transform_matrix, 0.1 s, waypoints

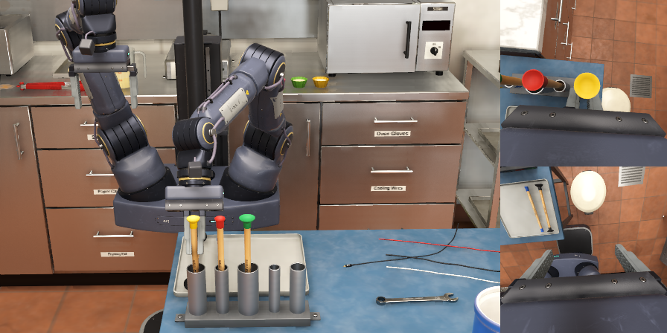R 419 -154 376, 0 0 -100, 0 -100 0, 110. L 677 48 163, 52 1 -86, 1 -100 0, 11. Base. Camera 1844 174 847, -92 -1 -40, -1 100 -1
right matrix: 1.000 0.000 -0.002 0.419 0.000 -1.000 0.000 -0.154 -0.002 0.000 -1.000 0.376; gripper: 0.110
left matrix: 0.857 0.010 0.515 0.677 0.009 -1.000 0.006 0.048 0.515 0.000 -0.857 0.163; gripper: 0.011
base: 0.000 0.000 0.000

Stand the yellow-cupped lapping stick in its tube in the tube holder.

right matrix: 1.000 0.000 -0.001 0.418 0.000 -1.000 0.000 -0.154 -0.001 0.000 -1.000 0.375
left matrix: 0.860 0.015 0.511 0.677 0.012 -1.000 0.009 0.049 0.511 -0.002 -0.860 0.176; gripper: 0.000
base: 0.001 0.001 -0.001
